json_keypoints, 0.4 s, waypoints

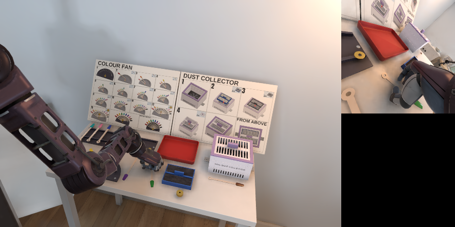R 61 -564 0, 0 0 -100, -58 -81 0, 8, tips 15 25 91, 15 54 92, 5 37 62, -8 34 56, -18 32 49. Base. Camera -502 -142 722, 63 -56 -55, -64 -76 5
{"arm": {"points": [60.8, -563.5, 120.4, 69.1, -552.3, 0.4, 53.0, -574.7, 0.4], "thumb": [14.8, 25.2, 90.6], "index": [14.6, 54.0, 91.6], "middle": [4.9, 36.7, 61.9], "ring": [-8.0, 33.9, 55.7], "little": [-18.1, 32.3, 49.5]}, "base": [0.0, 0.0, 0.000]}

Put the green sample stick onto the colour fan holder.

{"arm": {"points": [60.7, -563.0, 115.6, 69.0, -551.9, -4.4, 52.9, -574.4, -4.4], "thumb": [14.9, 24.6, 90.6], "index": [15.2, 53.9, 91.3], "middle": [4.8, 36.8, 62.1], "ring": [-8.0, 33.9, 54.9], "little": [-17.7, 32.4, 48.8]}, "base": [0.0, 0.1, 0.000]}
